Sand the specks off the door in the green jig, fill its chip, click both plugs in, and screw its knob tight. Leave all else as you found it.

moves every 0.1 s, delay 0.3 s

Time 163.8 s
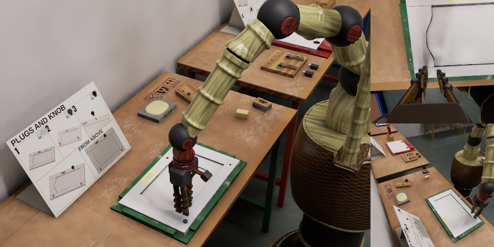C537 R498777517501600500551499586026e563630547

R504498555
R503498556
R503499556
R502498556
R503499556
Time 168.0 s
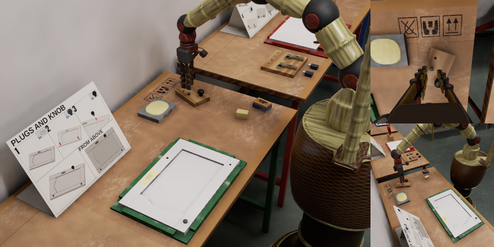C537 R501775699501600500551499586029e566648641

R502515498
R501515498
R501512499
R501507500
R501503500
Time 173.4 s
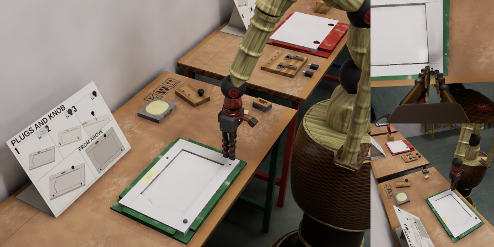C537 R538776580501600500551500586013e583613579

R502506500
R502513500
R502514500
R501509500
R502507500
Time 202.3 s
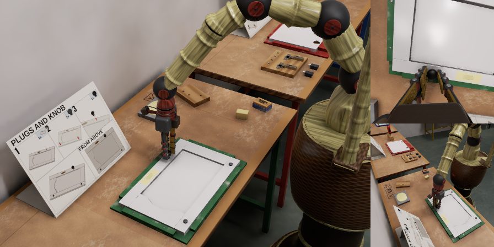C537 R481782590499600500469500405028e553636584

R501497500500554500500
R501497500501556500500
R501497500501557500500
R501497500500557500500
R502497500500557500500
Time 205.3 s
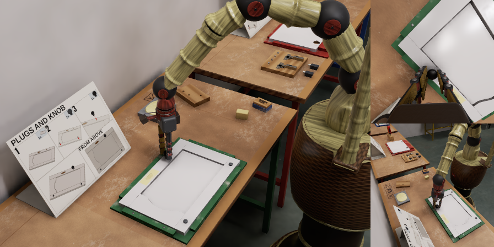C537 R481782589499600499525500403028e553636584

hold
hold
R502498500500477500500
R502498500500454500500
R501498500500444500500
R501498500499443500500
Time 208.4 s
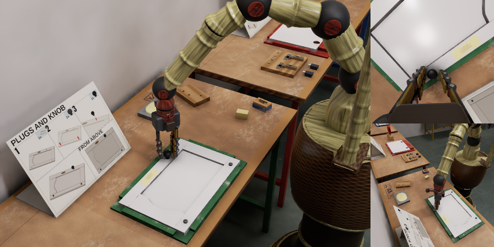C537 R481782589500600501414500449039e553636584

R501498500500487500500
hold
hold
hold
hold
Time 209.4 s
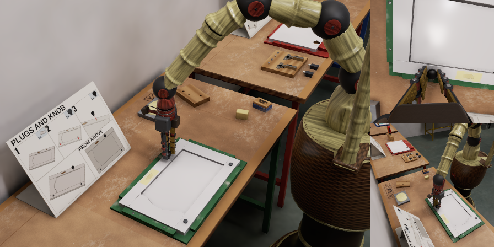C537 R481782589499600500466499406028e553636584

R501498501501557500500
R501498501501557500500
R502498501500557499500
R502498501500556499500
R502498500500556499500
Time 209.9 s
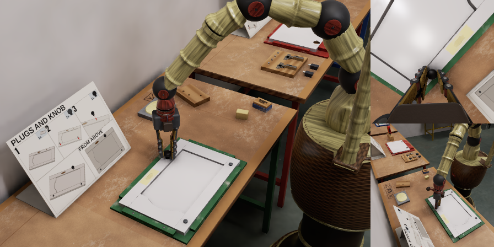C537 R481782589499600501400499490028e553636584

R502498500500557499500
R502498500500557499500
R502498500500557499500
R502498500500557500500
R502498500500557500500
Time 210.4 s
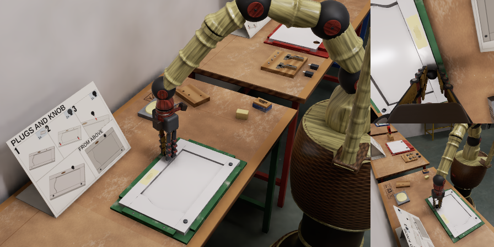C537 R480782590500600501441499581028e553637584

R502498500500557500500
R502498500500557500500
R502498499500556500500
R502498499501556499500
R502498499500557499500
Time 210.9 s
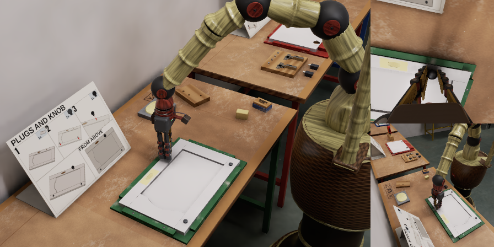C537 R480782590501600500531500595028e553637584

R502498499500557500500
R502498500501554500500
R501498500500541499500
R501498500500527500500
R501498500500520500500
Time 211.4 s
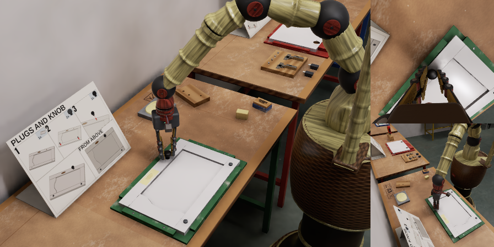C537 R481782590500600499599500512028e553637585

R501498500500519500500
R501498500500519500500
R501498500500521500500
R501498500500534500500
R501498500500548500511
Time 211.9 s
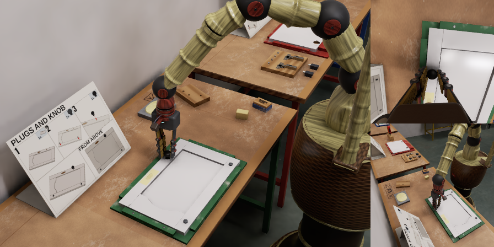C537 R481782590500600499592500461028e553636585

R501498500500555500500
R501498500500553499500
R501498500500534499500
R501498500500513500500
hold
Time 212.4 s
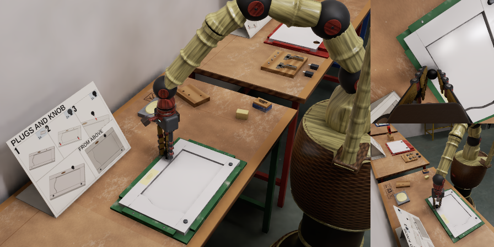C537 R481782590499600499543500410028e553636584

hold
hold
hold
R501498500500477500500
R501498500500454500500
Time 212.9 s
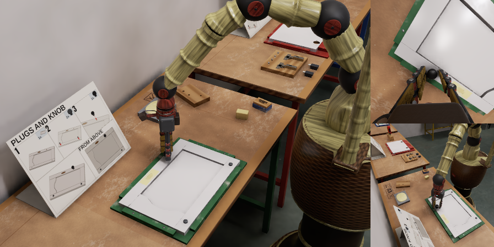C537 R481782589499600499513499401039e553636584

R501498500500444500500
R502498501500443500500
R502498501499443500500
R502498500499443500500
R501498500499443500500
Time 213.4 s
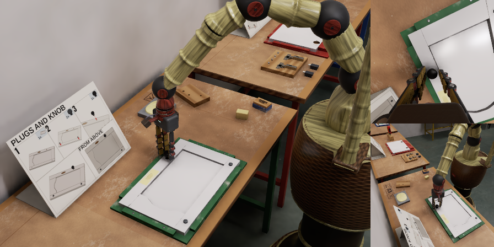C537 R480782589500600499562500421039e553636584

R501498500500443500500
R501498500500444501500
R502498500499444501500
R502498501499443500500
R502498501500443500500
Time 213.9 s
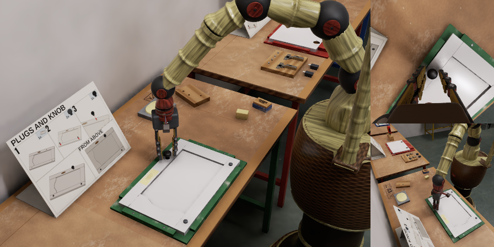C537 R480782589501600499599499514039e552637584

R501499500500443500500
R501498500500444500500
R501498500500444500500
R501498500499443500500
R502498500499443500500
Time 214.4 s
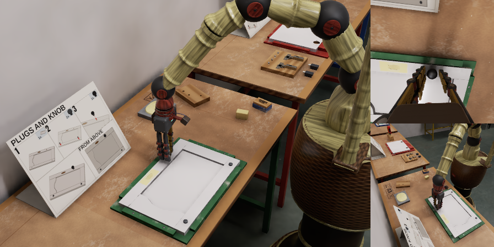C537 R481782590501600500538500593039e553637584

R501498501500444501500
R501498501500444501500
R502498500500443500500
R501498500500443500500
R501498500500443500500
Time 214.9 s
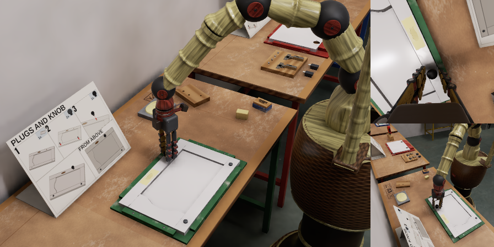C537 R481782590500600501432499573039e553637584

R501498500499443500500
R501498500499444500500
R501498501500444501500
R502498500500443501480
R502498500500443500500
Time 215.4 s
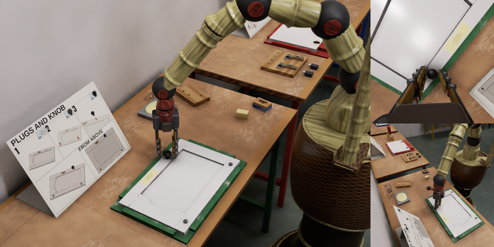C537 R481782589500600501403500477039e553636584

R501498500499447500500
R500498500499467500500
R501498500500488500500
hold
hold
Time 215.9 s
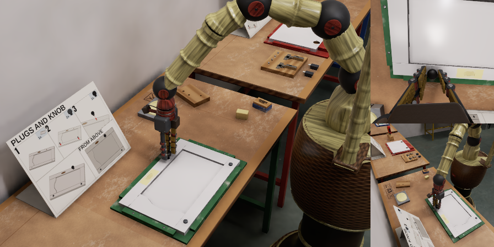C537 R481782589499600500465500406031e553636584

hold
hold
R501498500500523500500
R501498500500546500500
R501498500500556500500
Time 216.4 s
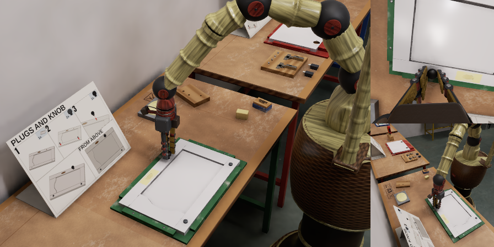C537 R481782589499600500469500405028e553636584

R502498500501556500500
R502498500501556500500
R502498500500557500500
R502498500500557500500
R502498500500556500500
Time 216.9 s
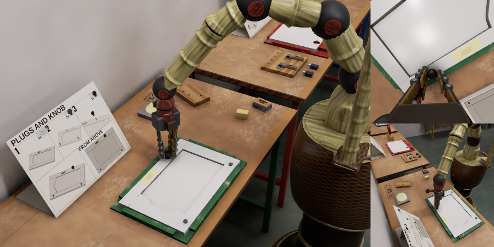C537 R481782589499600501408500460028e553636584

R502498500500556500500
R502498500500557500500
R502498500500557499500
R502498500500557499500
R502498500500557500500
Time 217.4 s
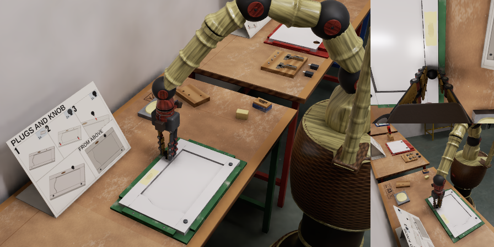C537 R481782590500600501413499550028e553636584

R502498500500554500500
R501498500500488500500
hold
hold
R501498500
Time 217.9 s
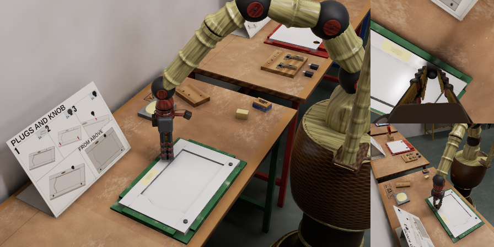C537 R481782590501600500496500600028e553637584

hold
R501498500500502500500
R501498500500510500500
R501498500500518501500
R501498500500521501500
R501498500500522500500
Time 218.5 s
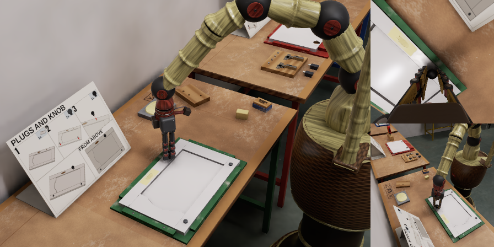C537 R481782590501600501469499595028e552637584

R501498500500522500500
R501498500501523500500
R501498500501523501500
R502498500500523501500
R501498500500523500500
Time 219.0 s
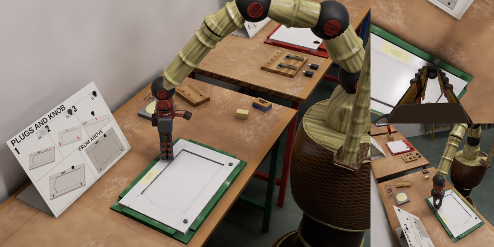C537 R481782590501600500504500600028e552637584

R501498500500523500500
R501498500500523500500
R502498500500521501500
R501498500500513501500
hold
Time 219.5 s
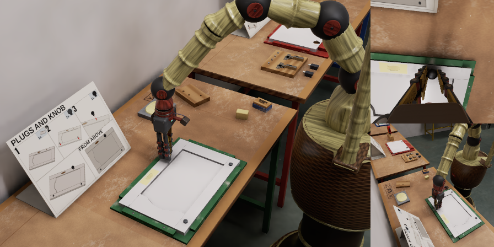C537 R480782590501600501543499590028e552637584

hold
R501498500500510500500
R501498500500520500500
R502498500500525500500
R501498500500524500500
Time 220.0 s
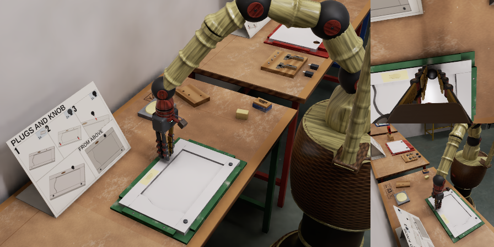C537 R481782590501600501559499581028e553637584

R501498500500515500500
R501498501500506501500
hold
hold
R501497500500512500500
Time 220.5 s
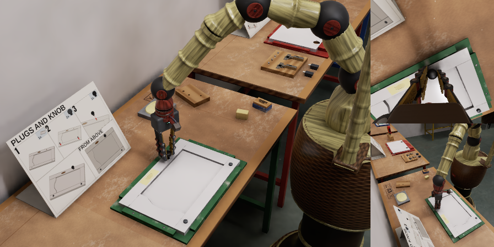C537 R481782590501600501582498557028e552637584

R501497500500524500500
R501498500500529501500
R501498500501528501500
R501498500501519500500
hold
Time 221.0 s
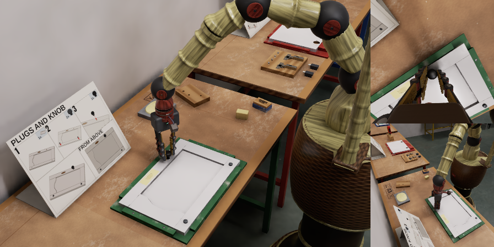C537 R481782590501600501591498542028e552637584

hold
hold
R501498500499501501523
R501496500
R501489500
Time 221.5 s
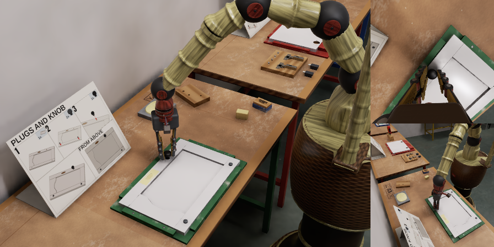C537 R481782590501600501598498517028e552637584

R501478500
R502465500500500501500
R505459499500499500523
R511459495499495500500
R516461491499490500515
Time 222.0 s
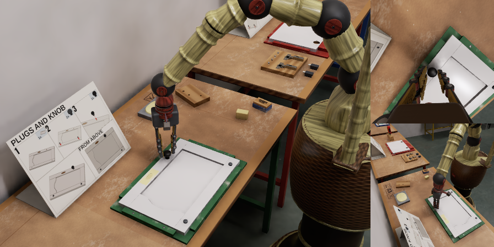C537 R480777589500600501599500517034e554634584

R522465488500486500500
R525471486500484499506
R526477485500484499500
R524482486500485499505
R521485488500487499500
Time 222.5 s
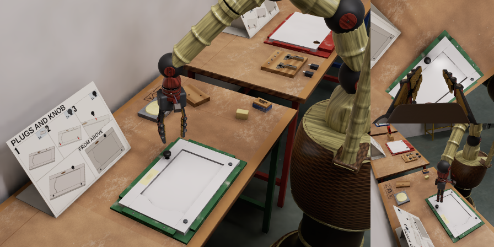C537 R487759586499600500595501530060e566620582

R517488491499490499500
R512491494499493500500
R509493496500495500500
hold
hold
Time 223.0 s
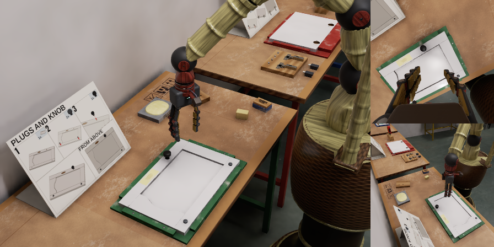C537 R499749579500600500584500554069e577611578

hold
hold
hold
hold
hold
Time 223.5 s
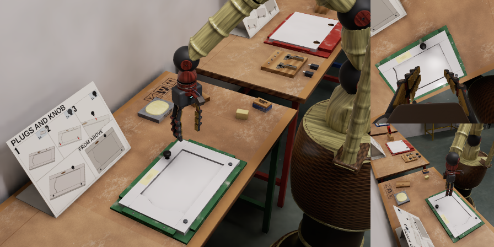C537 R500748578500600500582500557069e579610578

hold
hold
hold
hold
hold
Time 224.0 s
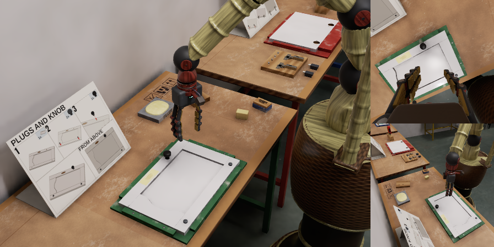C537 R500748578500600500582500557069e579610578

hold
hold
hold
hold
hold
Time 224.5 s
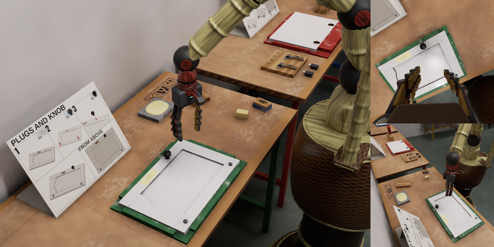C537 R500748578500600500582500557069e579610578

done
